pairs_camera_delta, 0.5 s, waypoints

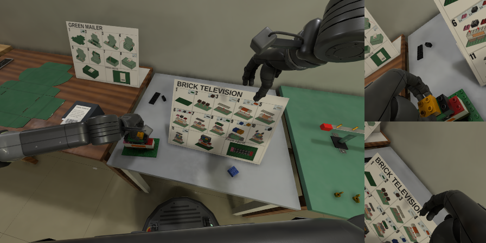R 194 -90 401, 0 59 81, -7 -81 59, 46, tips 15 16 125, 24 77 125, 6 77 126, -10 40 66, -22 39 60. L -177 50 594, 1 58 81, -4 81 -58, 26, tips 15 -26 124, 24 -66 126, 6 -67 125, -10 -42 56, -22 -42 51. Base. Camera 634, 0 -59 -81

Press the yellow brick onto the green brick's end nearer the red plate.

R: position x=-1 y=+0 z=+0 grip=-1 thumb thumb_x=+0 thumb_y=+0 thumb_z=-1 index index_x=+0 index_y=+0 index_z=+0 middle middle_x=+0 middle_y=+1 middle_z=+0 ring ring_x=+0 ring_y=+0 ring_z=+0 little little_x=+0 little_y=+0 little_z=+0 | L: position x=-1 y=+6 z=+7 rotation rx=-0.2 ry=+0.2 rz=+0.4 grip=-14 thumb thumb_x=+5 thumb_y=-31 thumb_z=-11 index index_x=-3 index_y=+16 index_z=-6 middle middle_x=-1 middle_y=+14 middle_z=-6 ring ring_x=+0 ring_y=-1 ring_z=+0 little little_x=+0 little_y=+0 little_z=+0 | base forward=+0 left=+0 turn_left=+0.0
